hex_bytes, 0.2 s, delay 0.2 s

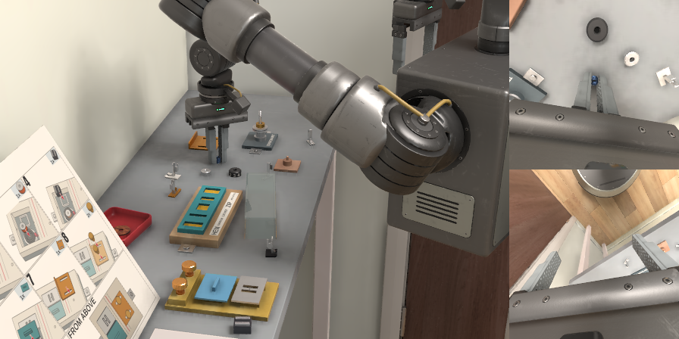R 302 511 1556, 0 100 0, -61 0 -79, 110. L -77 688 1507, 0 100 0, -92 0 -38, 10. Base. Camera 1562, 0 43 90, 100 1 0

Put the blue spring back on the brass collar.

8008008008008008000007E17C5683800800800FFF800800800
